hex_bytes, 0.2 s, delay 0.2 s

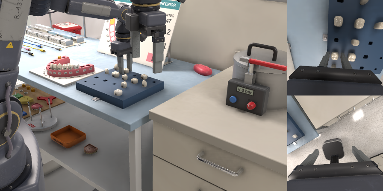R 4 258 761, 0 100 1, 42 1 -91, 110. L -76 464 1251, 0 100 0, -66 0 -75, 36. Base. Camera 511, 0 42 91, 100 1 0

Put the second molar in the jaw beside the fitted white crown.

800800800800800800000800800800800800800FF3800800800
